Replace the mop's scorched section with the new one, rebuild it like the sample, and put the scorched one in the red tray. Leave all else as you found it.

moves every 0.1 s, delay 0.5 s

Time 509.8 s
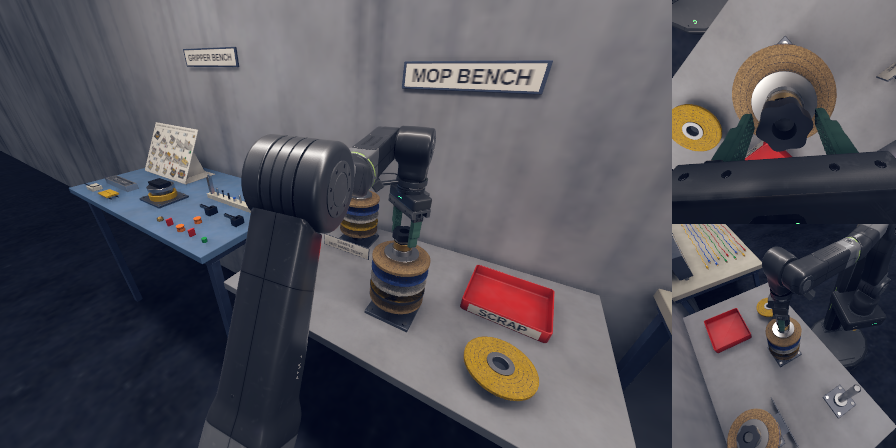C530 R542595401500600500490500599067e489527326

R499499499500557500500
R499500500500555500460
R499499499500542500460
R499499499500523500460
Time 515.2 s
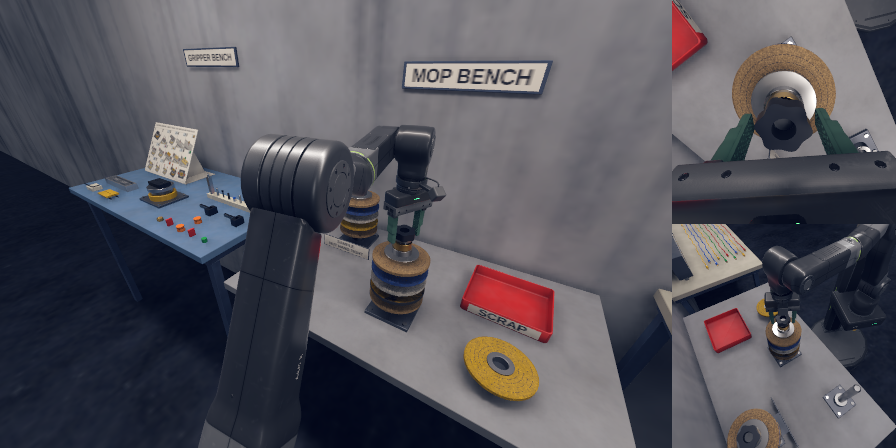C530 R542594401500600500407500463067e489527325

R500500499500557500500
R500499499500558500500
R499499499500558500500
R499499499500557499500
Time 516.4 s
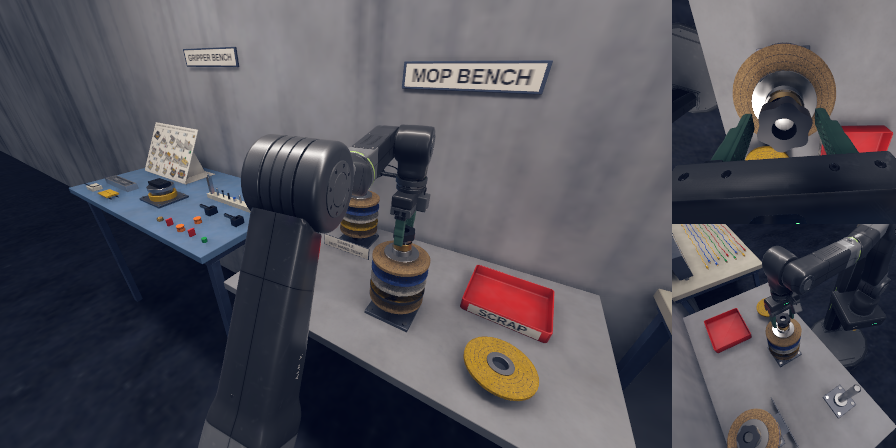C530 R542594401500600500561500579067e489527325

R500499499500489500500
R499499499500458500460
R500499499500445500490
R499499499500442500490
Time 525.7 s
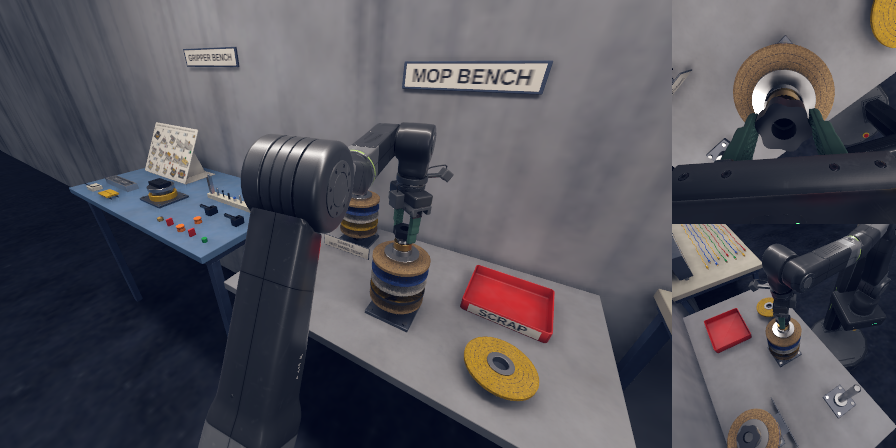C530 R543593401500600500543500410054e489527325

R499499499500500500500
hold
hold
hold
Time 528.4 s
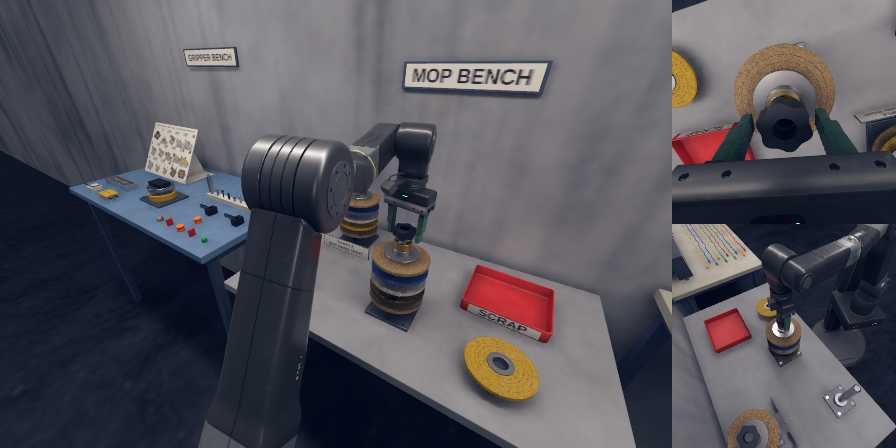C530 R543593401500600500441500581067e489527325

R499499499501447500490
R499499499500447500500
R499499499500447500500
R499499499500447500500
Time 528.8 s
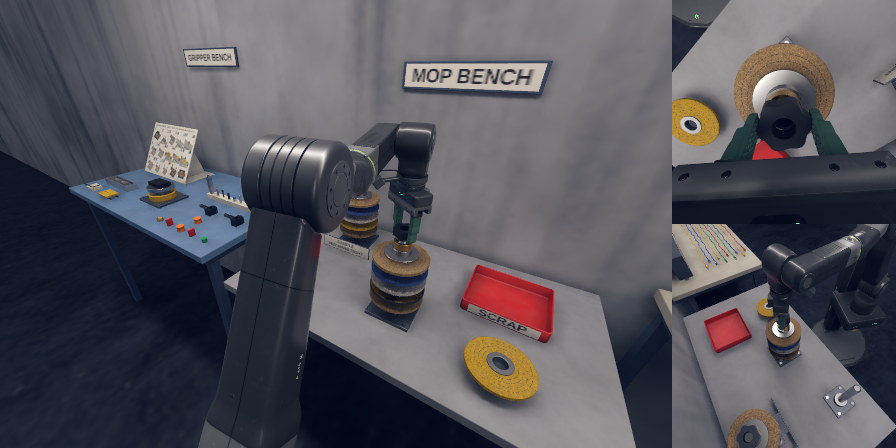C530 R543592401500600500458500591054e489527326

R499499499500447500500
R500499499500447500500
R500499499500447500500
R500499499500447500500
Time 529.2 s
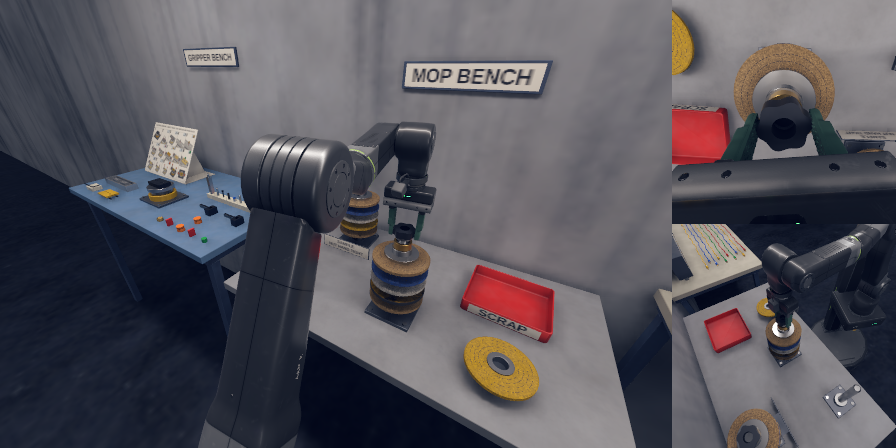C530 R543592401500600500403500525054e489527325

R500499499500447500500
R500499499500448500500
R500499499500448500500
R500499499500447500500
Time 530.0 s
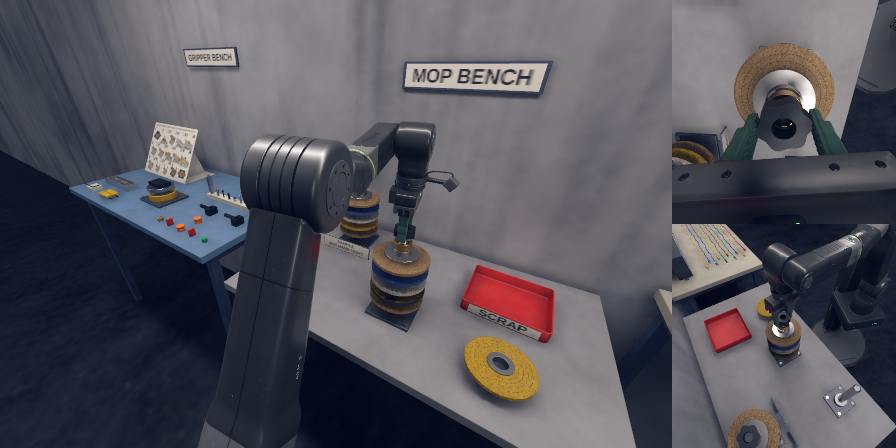C530 R543592401501600500477500403054e489527325

R499496499500474500500
R499497499500487500500
hold
R500499499
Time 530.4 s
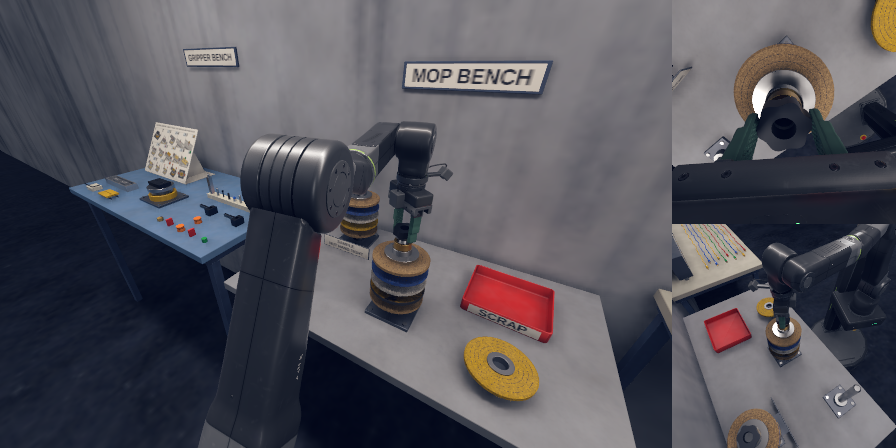C530 R543592401500600500545500411054e489527325

hold
R499497499500501500500
R496490499500504500500
R490483499500509500500
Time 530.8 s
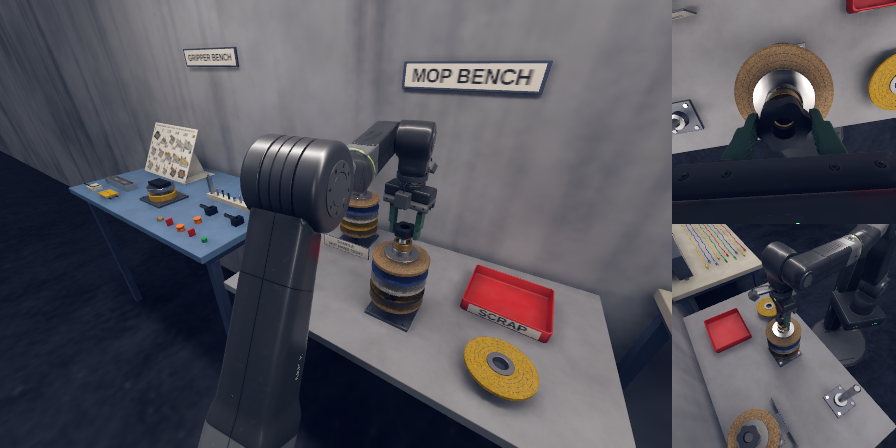C530 R542591401500600500579500438054e489527325

R476486499500521500500
R461494500500533500500
R451498500500540500500
R447499500500544500500
R446501500500546500500
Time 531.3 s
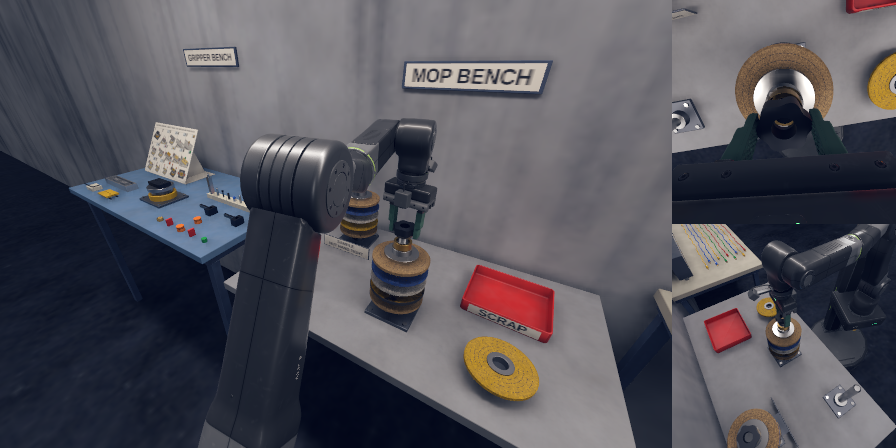C530 R542590401500600500577500436054e489527325

R448503500500547500500
R454509500500549500500
R462516499500550501500
R471525499500551501500
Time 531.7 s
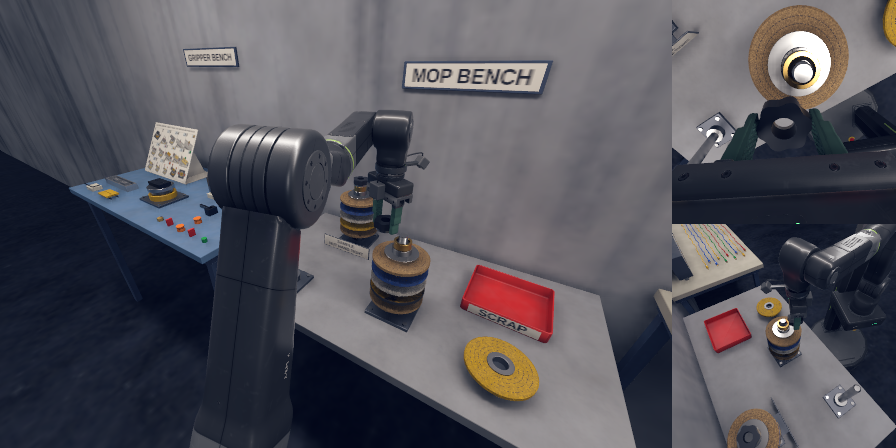C530 R527586401500600500542500409054e482523321

R480531499500551500500
R488537499500551500500
R494542499500551500500
R498546499501550500500
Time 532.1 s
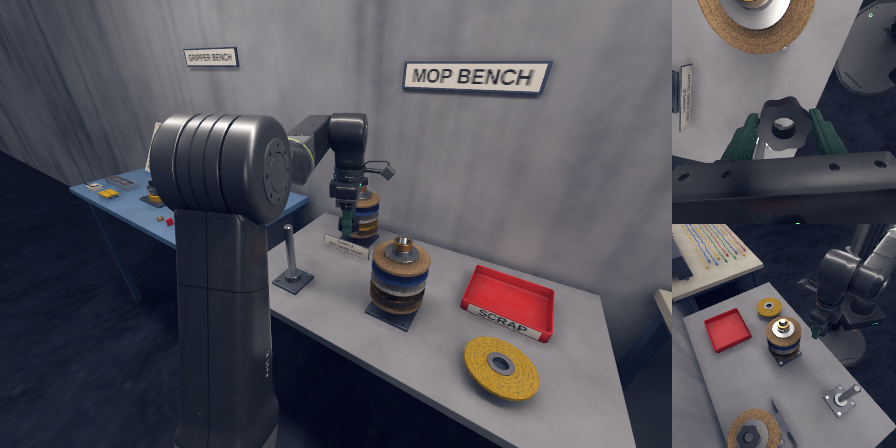C530 R503590402501600500464500407054e472520315

R499547499501550500500
R500547499500551500500
R500547499500549500500
R499549498500537500500
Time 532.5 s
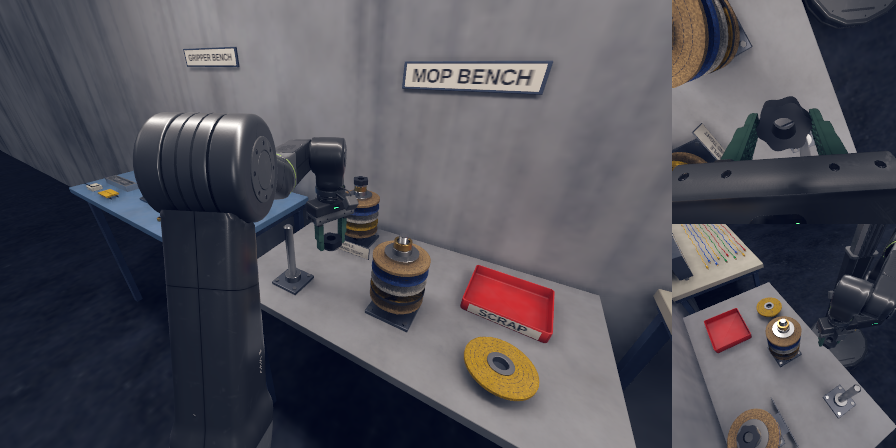C530 R496605402500600500409500458054e470521318

R499550498501523500500
R500548499501511500500
R500543499
R500530499
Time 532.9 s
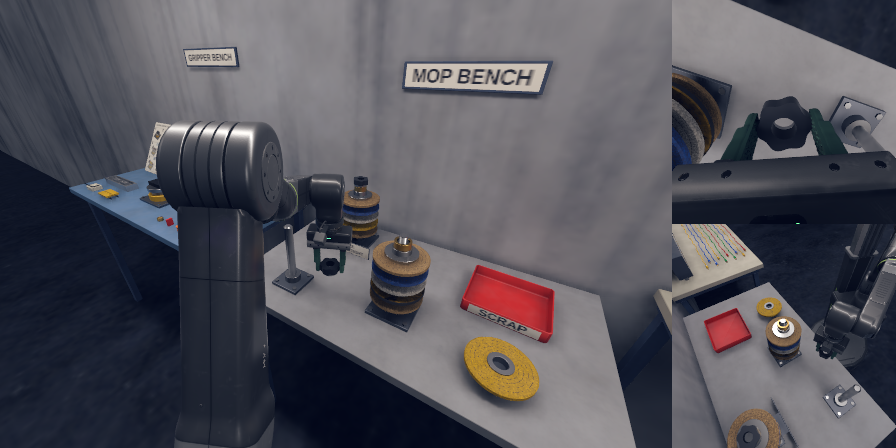C530 R496623402500600500403500524054e471523323

R499517499500500500522
R499507498
R500503499
hold
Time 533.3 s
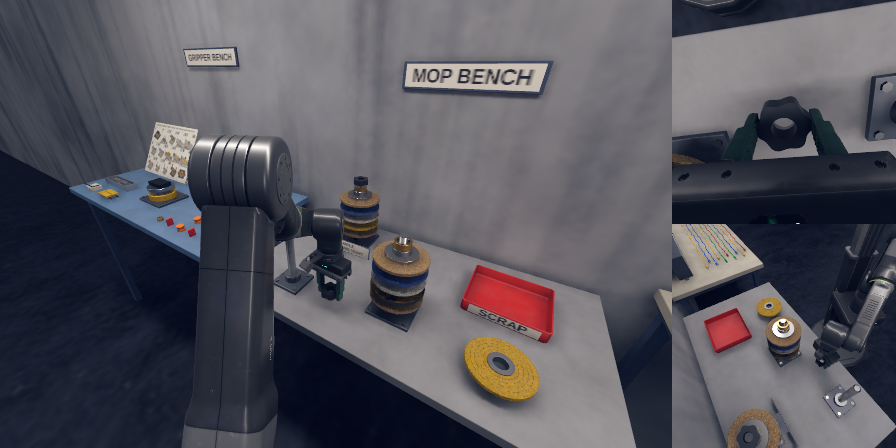C530 R496648402500600500420500559054e472531336

hold
hold
hold
hold
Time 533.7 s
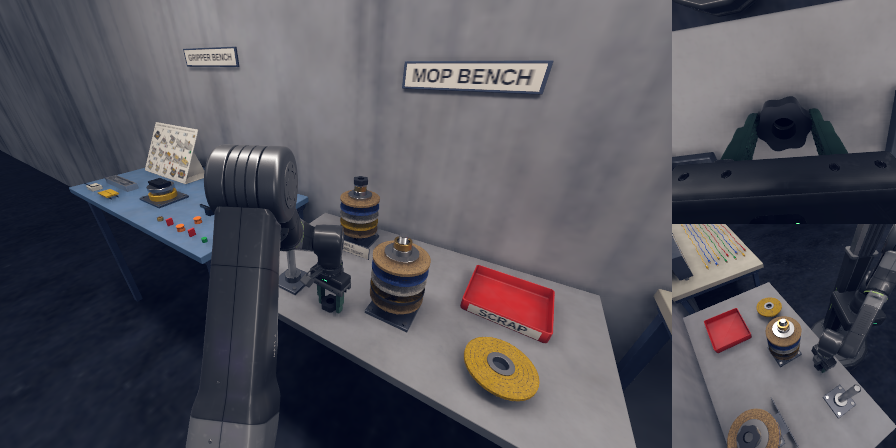C530 R495655402500600500420500559054e473533338

hold
R500486499
R500474499501501499500
R503473499507503498500
R507479499513507498500
R511482498521512498500
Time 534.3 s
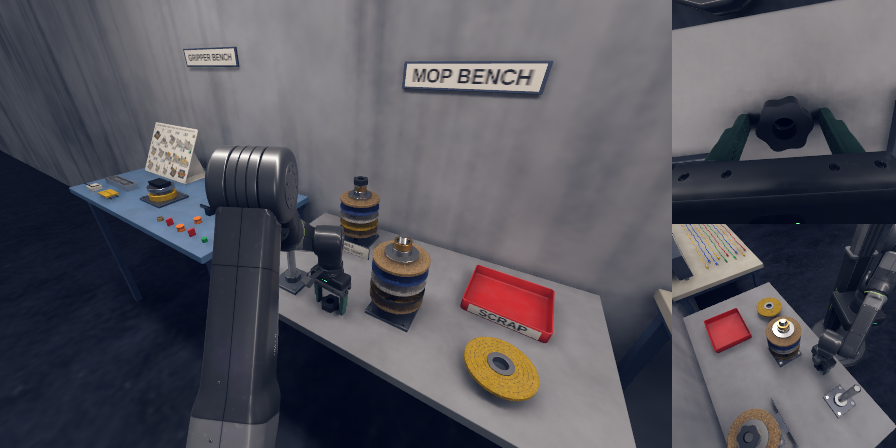C530 R496655402500600500420500559076e473533339

R512483496527515499460
R511482494530516501460
R509482493530516503460
R505485493525514503460
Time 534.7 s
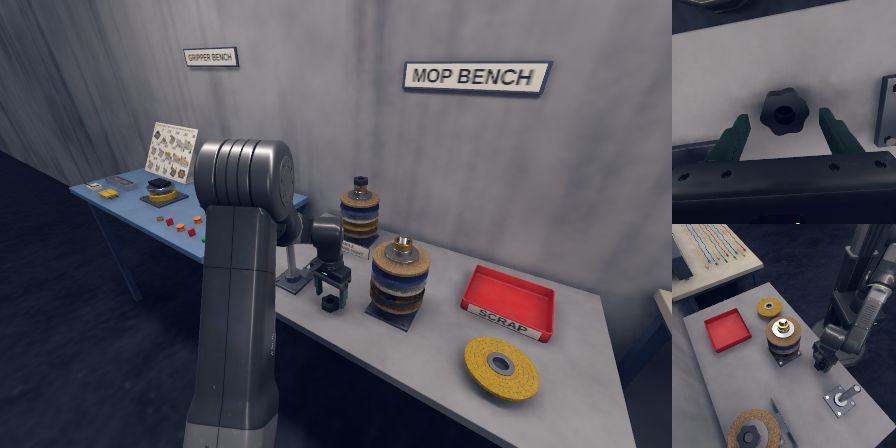C530 R497647402502600507422497562076e472527330

R504488494520511503470
R502490496517509504500
R502488496518509505500
R506485493521513505500
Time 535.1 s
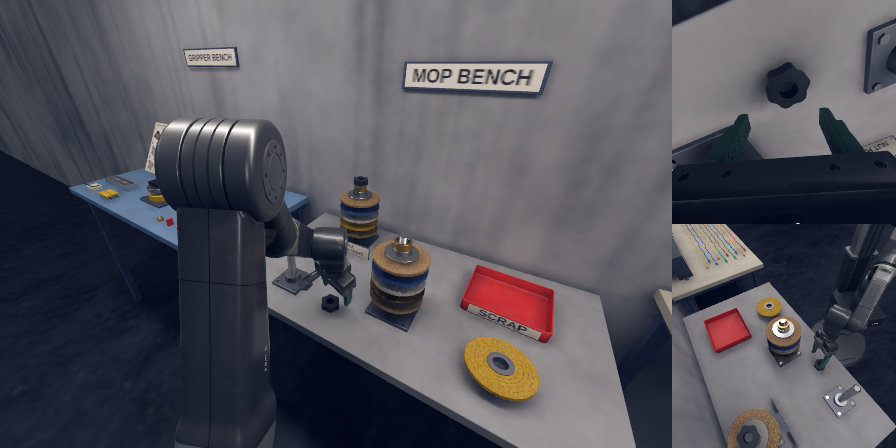C530 R501639401507589544437470572062e472519314

R510481491524516506500
R514478490526519506500
R517476490527520506500
R520474489527522505500
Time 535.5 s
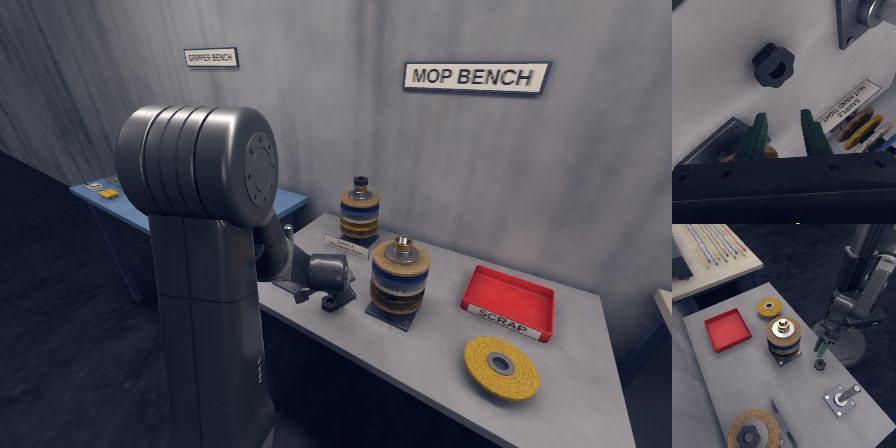C530 R503634399511573567452445568024e471517309

R522474488526524504500
R523475487525526503500
R521477486524527503500
R516481486522526502500
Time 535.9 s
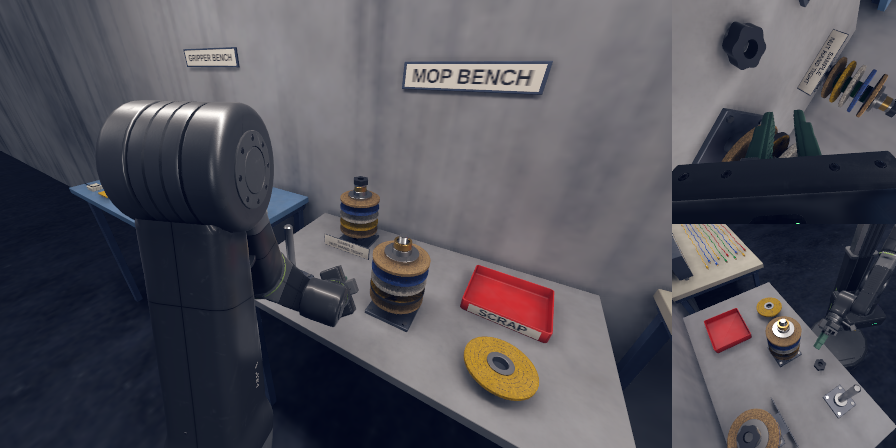C530 R508626395525546585473419552021e471517307

R511485487519524502500
R509491494512517502500
R509496502506509501500
R506498504503504500500
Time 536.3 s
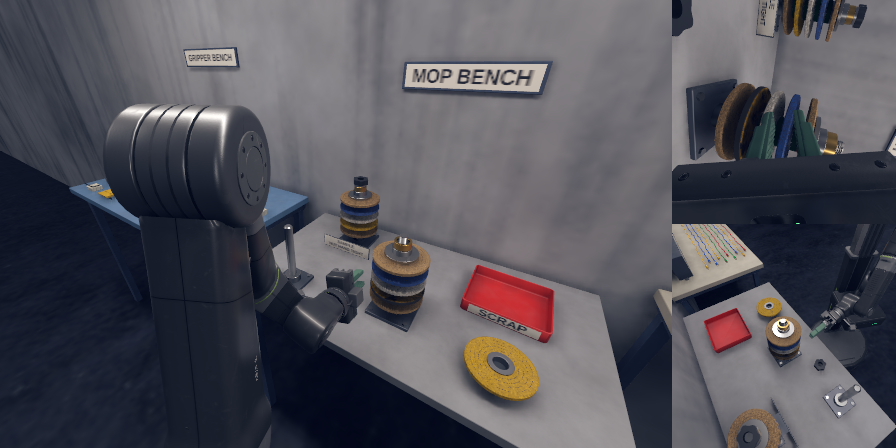C530 R518615389555516582493403523021e469518312

hold
R499499500
hold
hold
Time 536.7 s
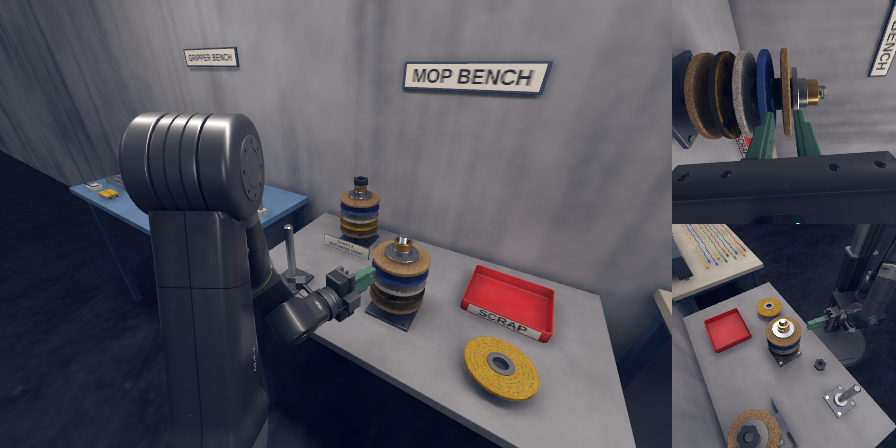C530 R523609385577501564500400501021e468521318

hold
R509499507
R518499514
R520500515
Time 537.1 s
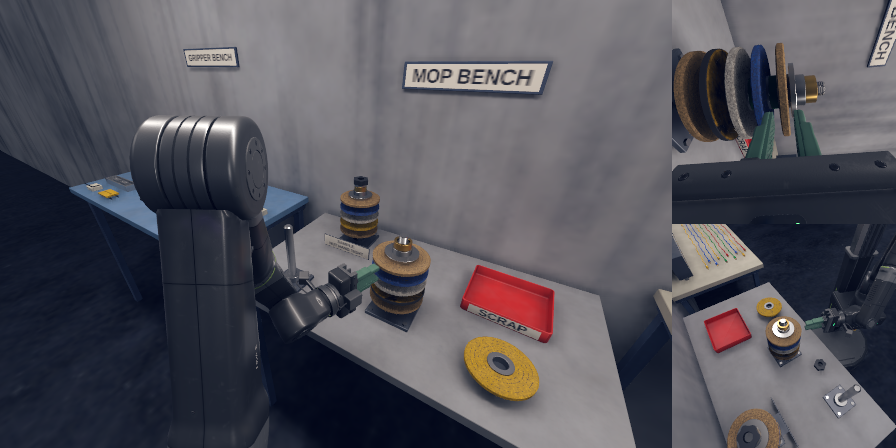C530 R524609386578500563500400500021e468521319

R516500513500500500479
R510499508
R504499503
hold
hold
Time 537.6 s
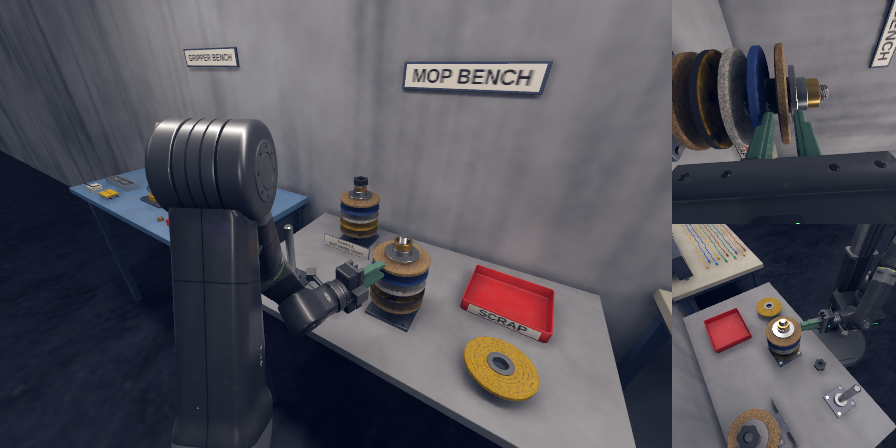C530 R529609390578500563500400500021e470522320

hold
hold
R499488499501499499500
R499476499
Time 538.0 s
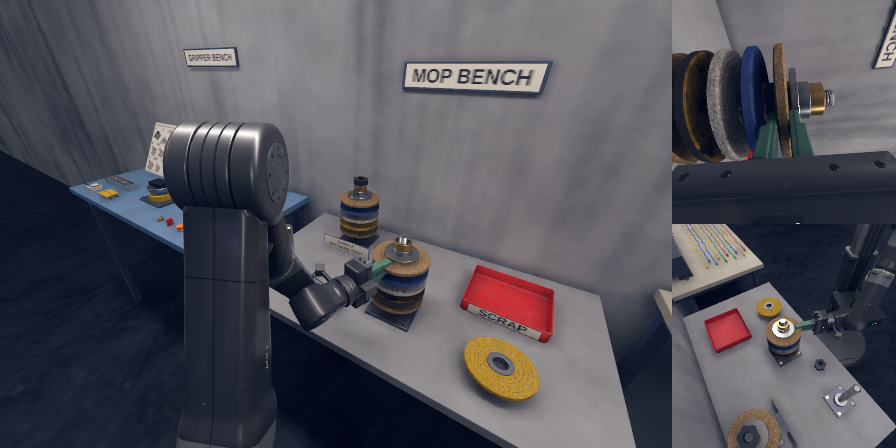C530 R533609393578500563500400500012e472523322

R500459499
R499451499503500497500
R498449500
R496451501
R487461504502499497500
R476475508
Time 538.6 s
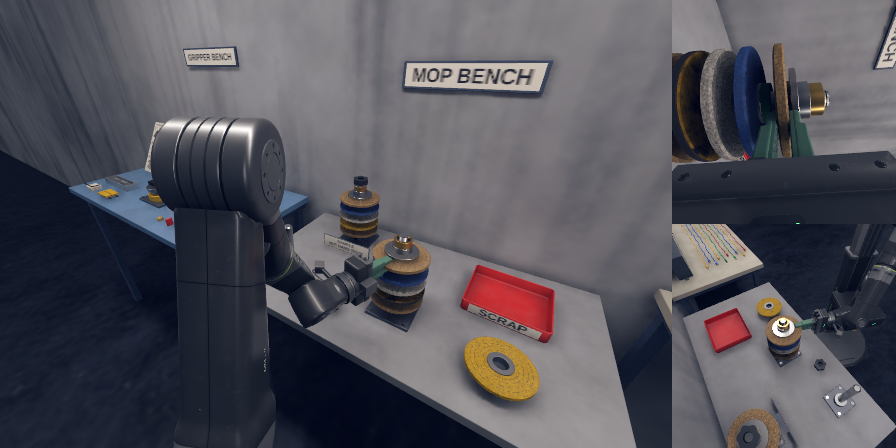C530 R533606393578502563501400501012e471520317

R463489514502498498500
R454497517
R450501518501498498500
R450501518501497498500
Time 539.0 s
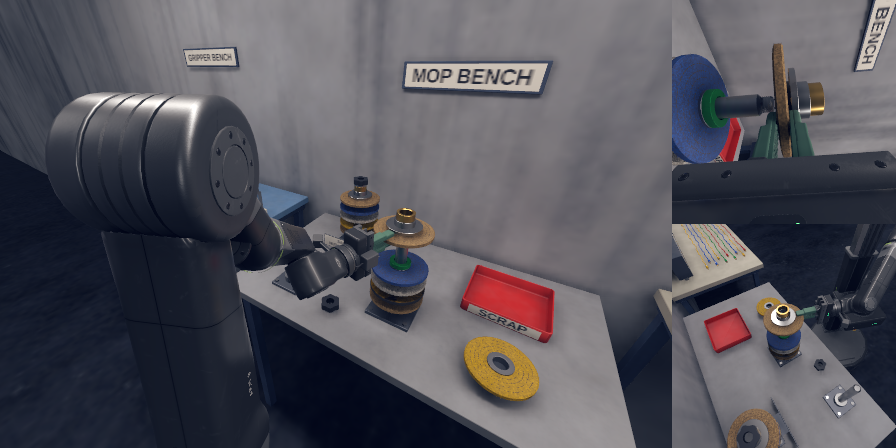C530 R532586394578500563500400500012e469514298

R450500518
R450501518502498499500
R450501519502497498500
R450501518502497498500
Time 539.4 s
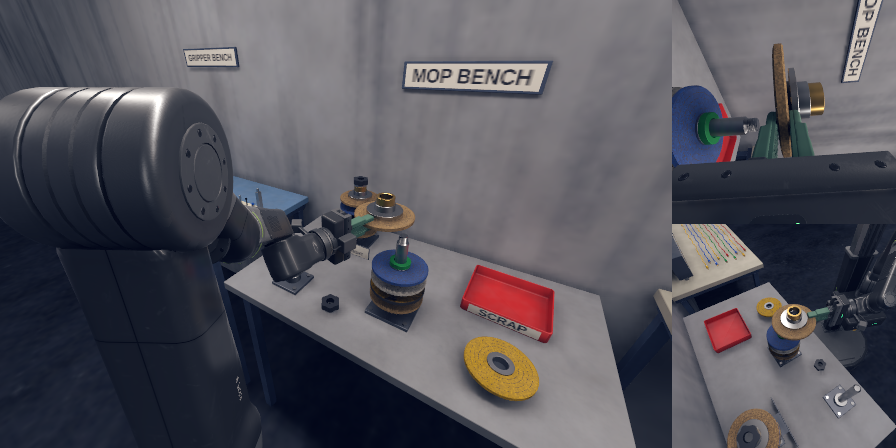C530 R515581400577499564499400500012e465514297

R450501518
R450501518501498499500
R450503518501497498500
R453506517502497498500
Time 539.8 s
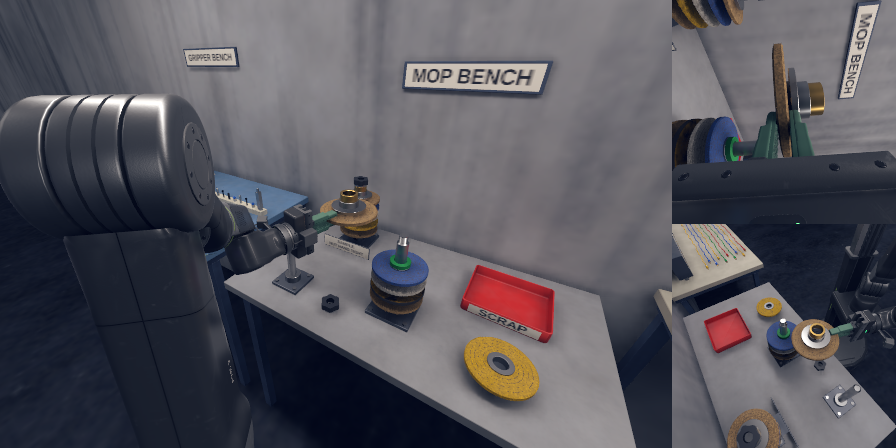C530 R494582408575499567500400500012e459516304

R461516514
R471525510
R484526505502499499500
R494521502
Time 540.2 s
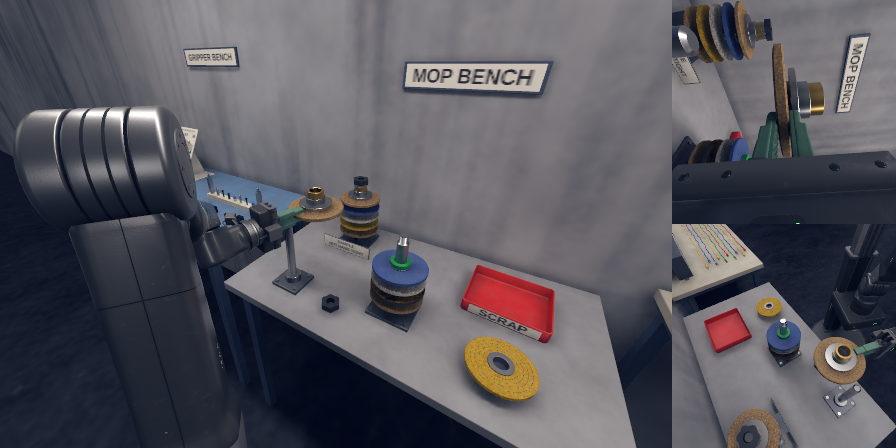C530 R474583415573500568499400500012e453518310

R500510499
hold
hold
hold
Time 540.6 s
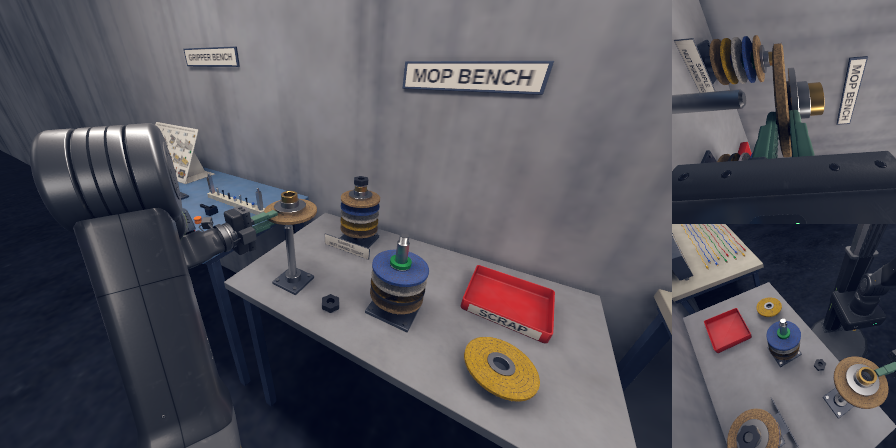C530 R456593422571499570499400499012e442526322

R500497499502500498500
R500500498
R498506497
R497512498
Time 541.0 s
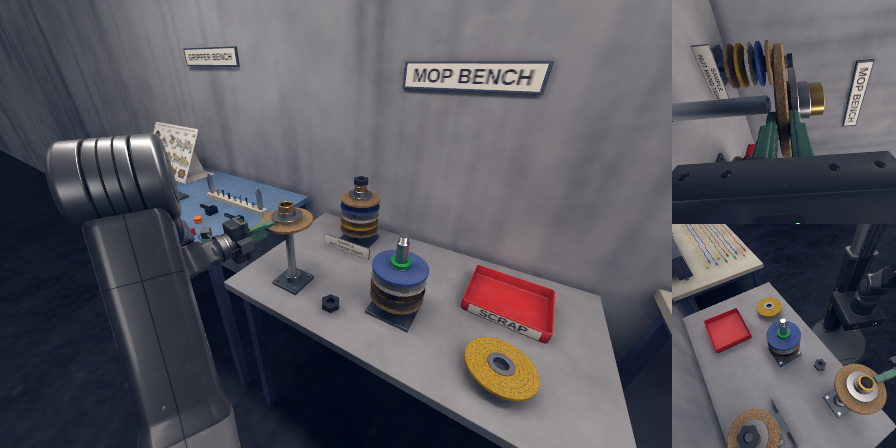C530 R456597422571499571499400499012e440527324

R498516499
R500521499
R500528498
R500534498
R500537499
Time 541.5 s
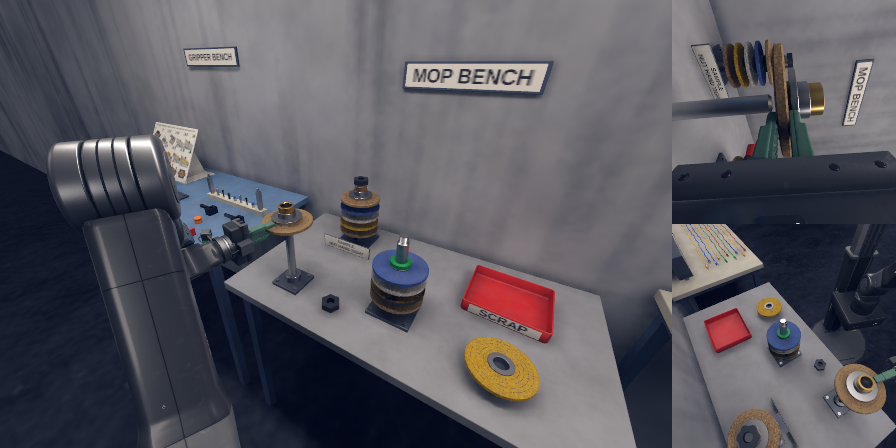C530 R455600422571498571499400499012e439529326

R500538499
R500538498
R500536498
R501532499
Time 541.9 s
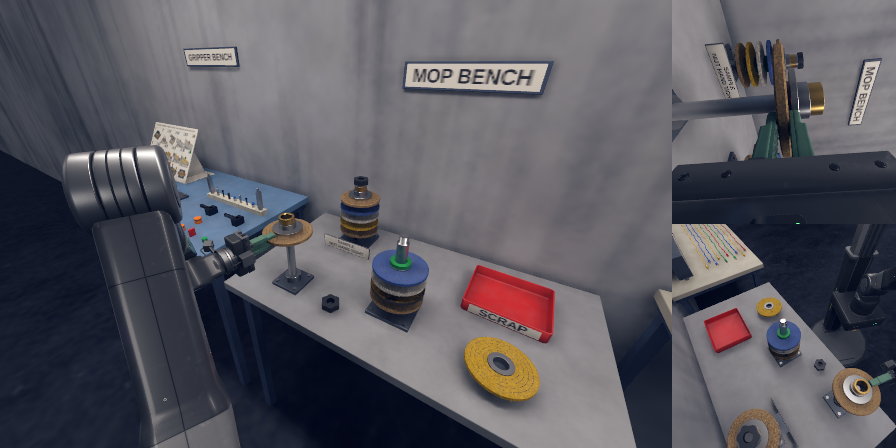C530 R455609422571498571499400499012e436533331

R500524499500500499500
R500515499499500501500
R500508499498500502500
R501505499498500502500
